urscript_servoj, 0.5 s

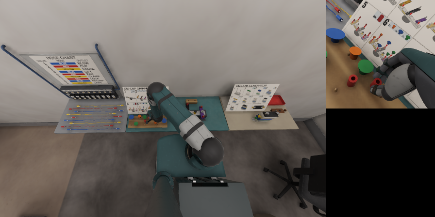R joints -37 82 102 -43 22, 429 311 41, -8 23 -97, 94 33 0, 13, tips 15 33 124, 24 61 125, 6 62 125. Torso joints 964. Head 0 62. Camera 5 174 1037, 47 0 -88, 0 -100 0
servoj([-0.6441, 1.4359, 1.7740, -0.7516, 0.3890])
rq_move(220)
set_thumb([0.015, 0.033, 0.124])
set_index([0.024, 0.061, 0.125])
set_middle([0.006, 0.062, 0.125])
set_torso([0.964])
set_head([0.0006, 1.0828])

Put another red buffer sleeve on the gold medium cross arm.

servoj([-0.4594, 1.2685, 1.9743, -0.7867, 0.3882])
rq_move(226)
set_thumb([0.015, 0.035, 0.124])
set_index([0.024, 0.060, 0.126])
set_middle([0.006, 0.061, 0.125])
